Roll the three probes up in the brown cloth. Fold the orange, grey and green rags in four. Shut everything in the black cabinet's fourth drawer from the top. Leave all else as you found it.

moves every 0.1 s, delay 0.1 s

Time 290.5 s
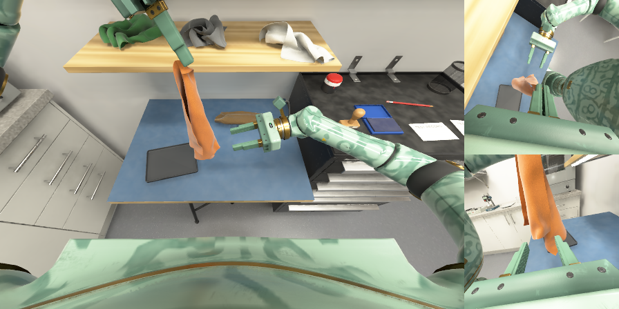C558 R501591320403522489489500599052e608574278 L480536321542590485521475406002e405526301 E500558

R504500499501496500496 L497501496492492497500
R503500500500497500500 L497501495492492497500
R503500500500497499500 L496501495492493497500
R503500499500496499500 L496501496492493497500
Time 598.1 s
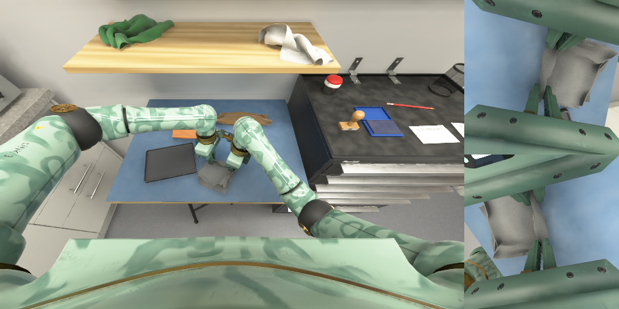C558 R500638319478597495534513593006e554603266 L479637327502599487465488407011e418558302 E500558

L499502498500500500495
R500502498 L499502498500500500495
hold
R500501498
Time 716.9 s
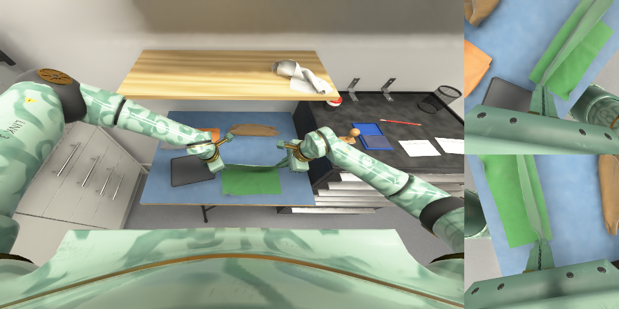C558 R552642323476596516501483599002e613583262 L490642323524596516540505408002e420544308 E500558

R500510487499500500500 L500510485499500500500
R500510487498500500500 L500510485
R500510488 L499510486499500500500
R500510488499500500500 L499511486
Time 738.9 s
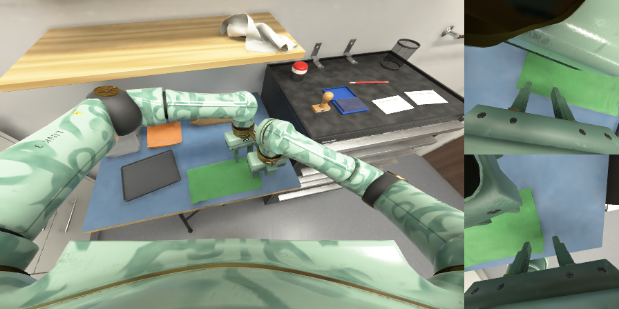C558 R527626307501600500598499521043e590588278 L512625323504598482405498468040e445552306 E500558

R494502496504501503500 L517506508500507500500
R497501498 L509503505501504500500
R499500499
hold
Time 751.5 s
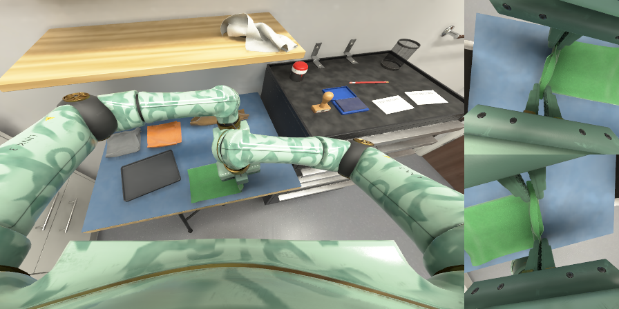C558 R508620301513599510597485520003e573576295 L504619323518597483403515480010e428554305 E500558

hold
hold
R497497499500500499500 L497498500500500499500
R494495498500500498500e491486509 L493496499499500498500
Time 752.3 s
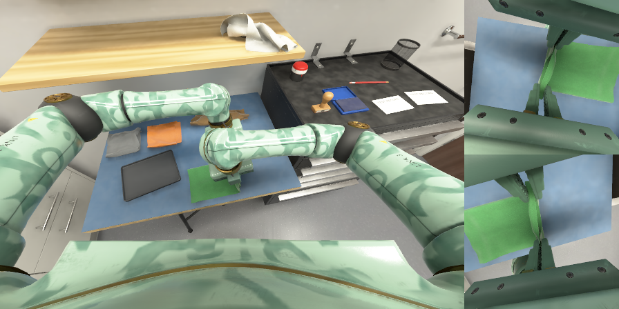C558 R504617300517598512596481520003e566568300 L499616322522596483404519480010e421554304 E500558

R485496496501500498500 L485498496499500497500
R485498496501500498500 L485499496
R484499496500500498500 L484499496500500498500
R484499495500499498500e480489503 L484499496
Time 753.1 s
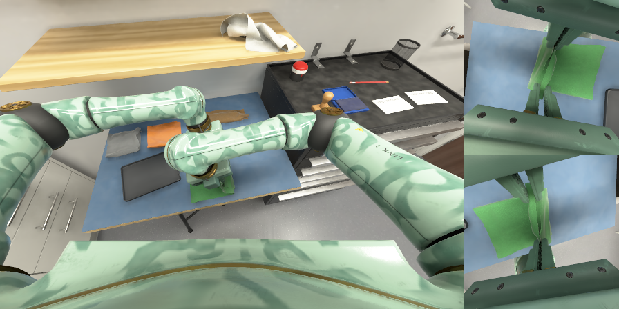C558 R491616297523596513595475520003e549561303 L486616318528594483405525480010e406554298 E500558

R486507495500500498500 L485507497500500498500
R486508496 L486508497
R486508496501500499500 L487509497500500499500
R487508496 L488509497
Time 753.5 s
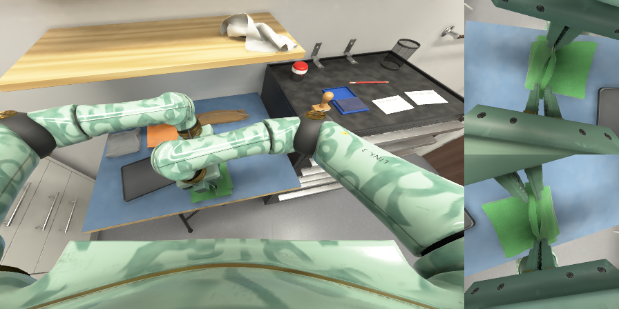C558 R485619296525596514594472520003e542562300 L480619317531594483406527480010e400556294 E500558

R488509496 L487509497501500499500
R488510496500500500500 L488510497
R488510497500500499500 L488510497
R488510497e488511490 L489510497
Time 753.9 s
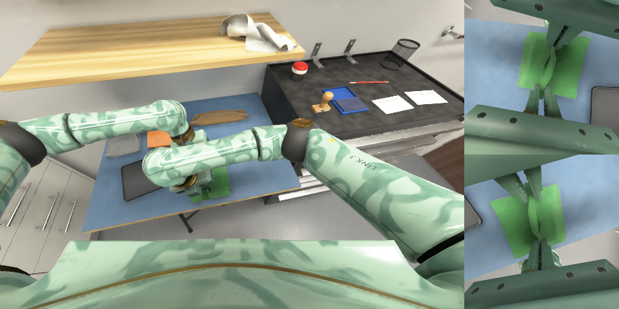C558 R479623294526595514594471519003e536565298 L475623316532593484406529480010e396558290 E500558

R489511497 L489511498500500499500
R490511497 L489511498
R491509497 L491509498
R494507497 L494506498
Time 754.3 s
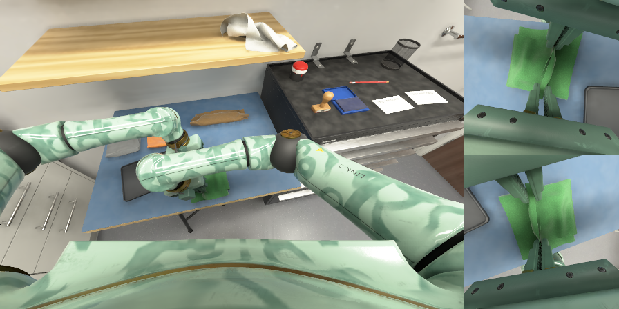C558 R475628293527595514593470519003e531569293 L470628315533593483407530480010e392560287 E500558

R497503498 L497503499
hold
L500500500
hold
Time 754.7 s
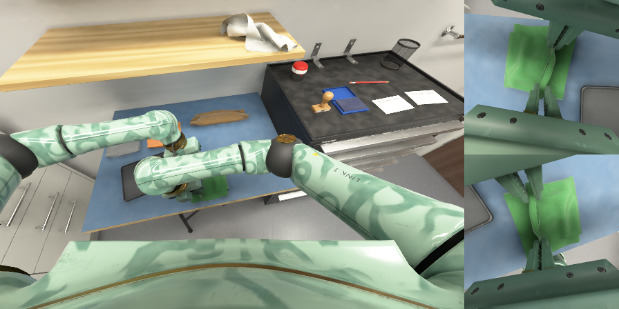C558 R473629293527595514594470519003e529570292 L468630314533593483406530480010e391561286 E500558

R500500499500500500496
hold
R499500499500500501506 L500499500500499501508
R498500499
R497501498500500501508 L500500500501500501510
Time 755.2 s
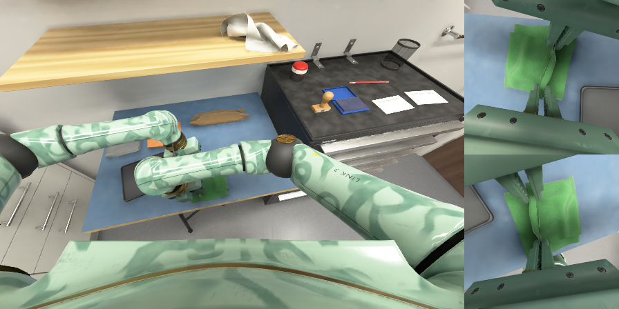C558 R473630293527595514594471519005e529570292 L468630314532593483406529480012e391561286 E500558

R497501499 L499500499500500501503
R497500499500500501505 L498500498500500501500
R497499499500500502500 L498500499500500502505
R497500499499500502506 L498499499501500502509
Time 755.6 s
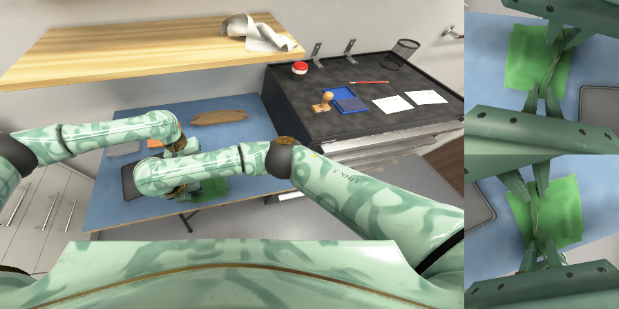C558 R471630292525596514594472519018e529571291 L468630314531594484406528480015e391560286 E500558

R497500499 L497499499501500502500
R497500499499500502500 L496499498500500502500
R497499499499500502500 L497499499500500502500
L498499499
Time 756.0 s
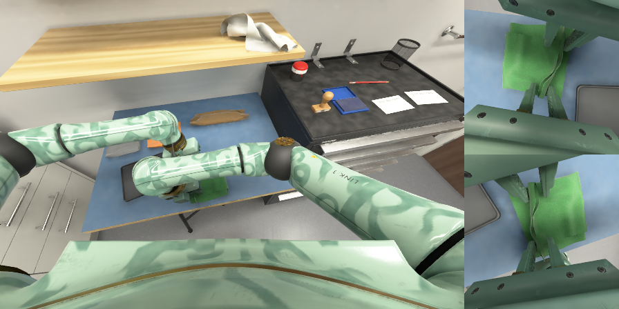C558 R470630292523596513595475520024e529571291 L467629314528595485405525480024e391560286 E500558

R499499499
R499500499500500500503 L499500500500500500503
L500500500
hold
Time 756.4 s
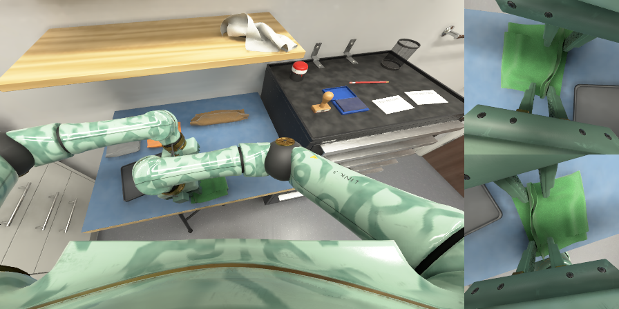C558 R469630292522597512595476520024e529571291 L466629314527595485405524480027e391559286 E500558

hold
hold
R499500499500500501500 L498499499500500502500
R497500499499500503500 L496499499500500503500
R494501499499500505500 L494499498499500504500
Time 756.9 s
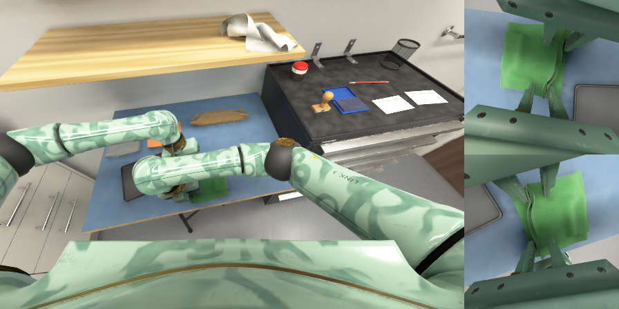C558 R469630292522597512595476520027e529572291 L466629314527595485405523480027e391559286 E500558

R492502499499500505500 L493500498499500505500
R491501498499500505500 L492500498499500506500
R491501497499500506497 L492500497499500505497
R491501497499500506500 L492499497499500504500
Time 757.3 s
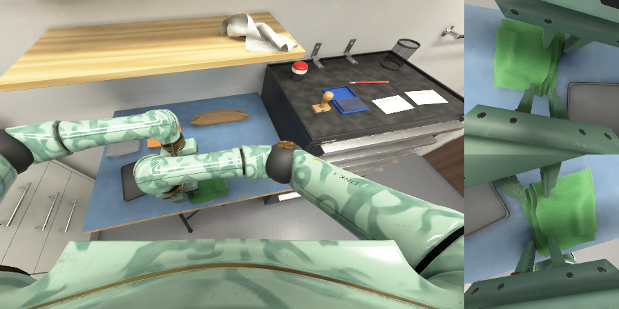C558 R466631291515598510597483520027e530574290 L463629313520597484403516480027e391558287 E500558

R491501498499500505500 L491499498499500504500
R492500498499500505500 L493500499499500504500
R494500498499500504500 L495500499499500504500
R498499499499500503500 L497499499
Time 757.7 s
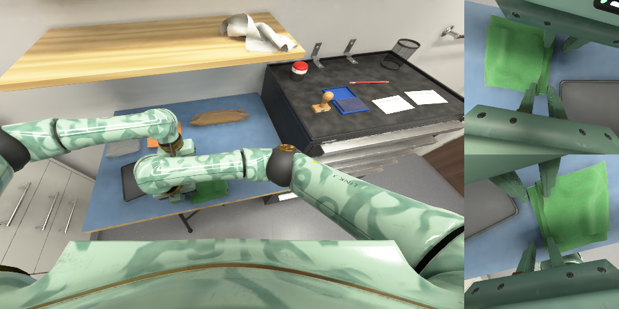C558 R462631290507599509598491520024e530575289 L459629312514597482403511479024e391556288 E500558

R500498500 L499498499
R500497500 L499497499500500501500
R499495499e500501499 L499495499
R500493499 L500494499499500501500
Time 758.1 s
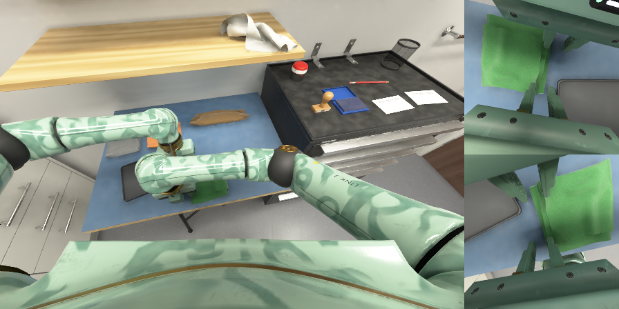C558 R462631290505600508598494520024e531576289 L458629312512598482402508479024e391556288 E500558

R500492499 L500494500499500501503
R500492500500500501500 L500494500500500501500
R500491500 L500493500500500501500
R501489500 L499492499500500501500
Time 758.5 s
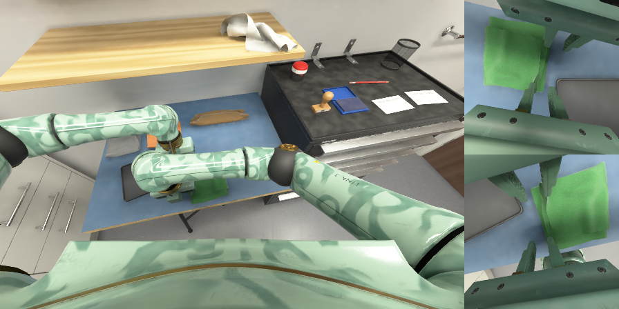C558 R461628290504600508598494520024e531575289 L458626312511598481402507479027e391554289 E500558

R500489499 L499491499500500501500
R500490500 L500492499
R500493499 L500494500
R500496500 L500497500
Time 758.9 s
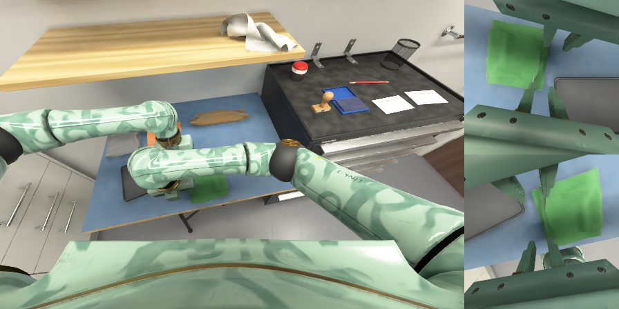C558 R461623290504600508598495520024e531573291 L458623312509598481402505479027e391552289 E500558

R500498500
hold
hold
L502500501500500501500
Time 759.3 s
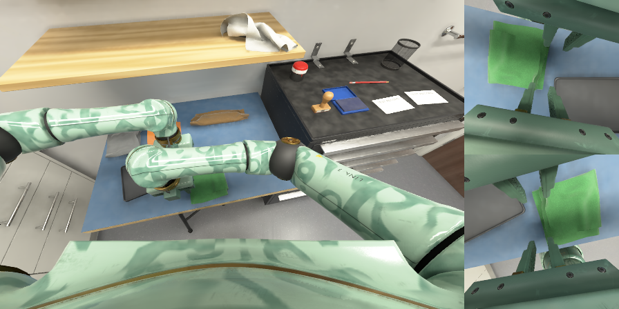C558 R461622290504600508598495520024e531572291 L458622312509598481402505479027e391552289 E500558

L504501502
L506502504499501502500
L507503505499501503500
L507504504
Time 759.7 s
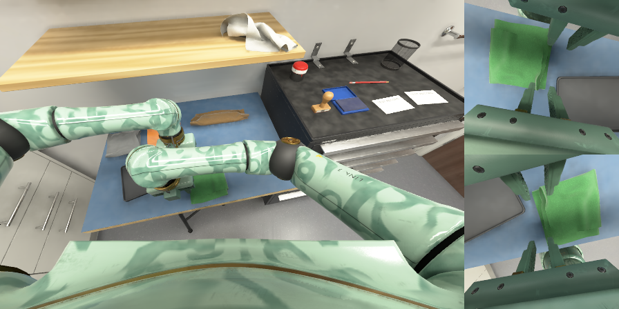C558 R461622290504600508598495520024e531572292 L460623313507598480402503480027e393552291 E500558

L507505503500500502500
L505506502500500503500
L504507501501500503500
L504509501501500502500
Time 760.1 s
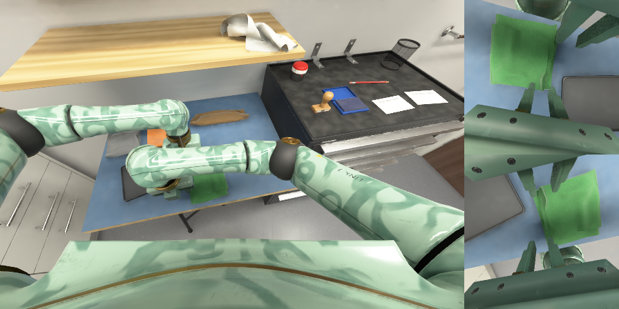C558 R461622290504600508598495520024e531572292 L462626315503598480402499480027e398553294 E500558

L503510500501500502500
L501509500502500502500
L500507500
L496504499501500501500
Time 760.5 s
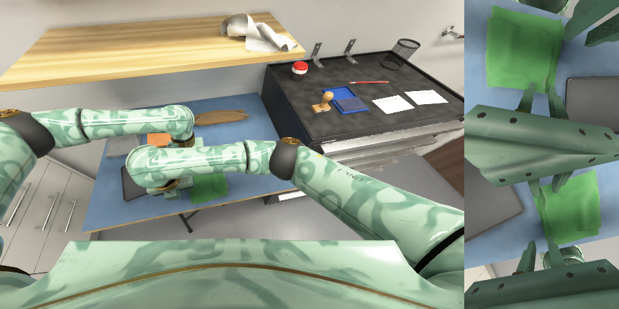C558 R461622290504600508598495520024e531572291 L463630315500598482402497480027e400555295 E500558

L492503498500500501497
L490502498500500500509
L489501498
L489500497
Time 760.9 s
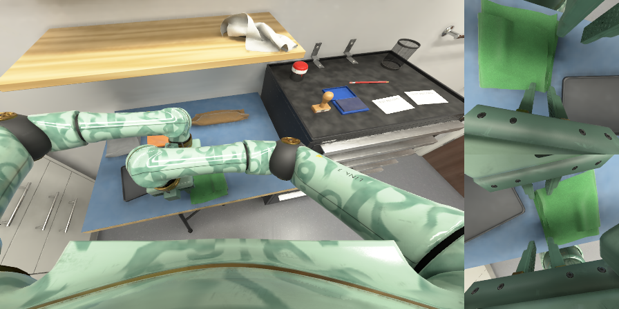C558 R461622290504600508598495520024e531572291 L460631314500598482402496480026e399556294 E500558

L490500497500500500497
L493499498
L496498499
L498496499499500499500
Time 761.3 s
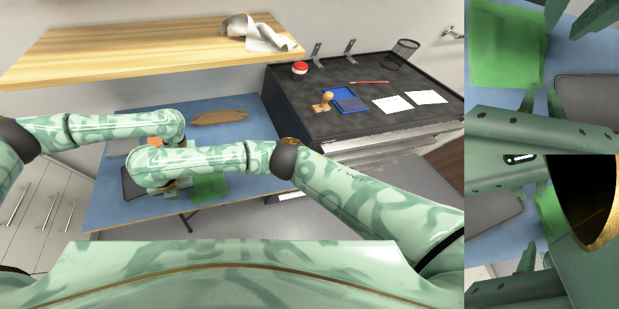C558 R461622290504600508598495520024e531572291 L456631314500598482402496480023e395555291 E500558

L499494499
L499492499499500499500
L500490499499500499503
L500488499499500498500
